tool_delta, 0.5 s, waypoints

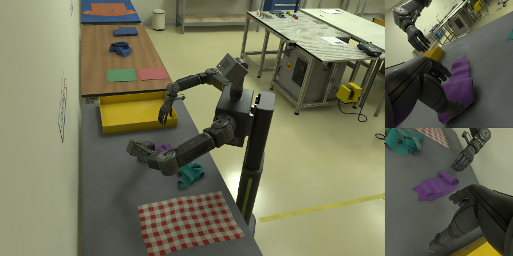R -89 1102 1710, 1 100 0, -40 0 -92, 81, tips 12 -10 103, 18 88 105, 3 90 105, -11 90 102, -24 88 86. L -168 1160 1428, 11 96 26, -38 28 -88, 54, tips 12 -6 104, 18 -72 105, 3 -73 105, -10 -73 102, -23 -75 92. Base. Camera 1236, 4 56 83, 100 -6 0

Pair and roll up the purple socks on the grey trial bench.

R500500500t500500500i500501500m500500500r500500501l500500501 L477499562501509531501t500499500i500499500m500500500r500500500l500501500 B500500500
